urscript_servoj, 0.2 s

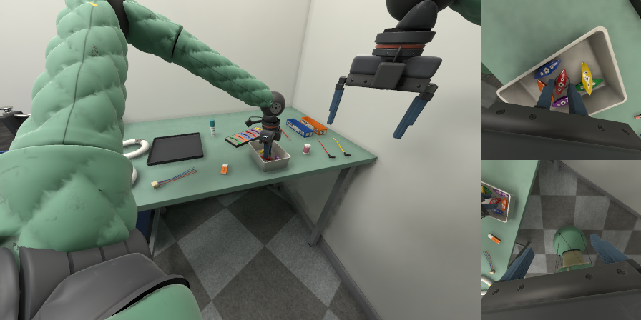R joints 116 29 -83 117 119 -97 91, 542 19 283, 0 0 -100, 0 -100 0, 110. L joints -41 138 32 117 115 -59 148, 684 285 34, 0 0 -100, 99 16 0, 27. Torso joints 507. Camera 134 51 422, 67 46 -58, 56 -83 0
servoj([2.0304, 0.5140, -1.4428, 2.0414, 2.0855, -1.6917, 1.5850]) # right
rq_move(0) # right
servoj([-0.7097, 2.4004, 0.5534, 2.0407, 2.0112, -1.0316, 2.5859]) # left
rq_move(192) # left
set_torso([0.507])

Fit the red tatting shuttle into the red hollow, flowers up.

servoj([-0.7104, 2.4027, 0.5502, 2.0460, 1.9998, -1.0240, 2.5869]) # left
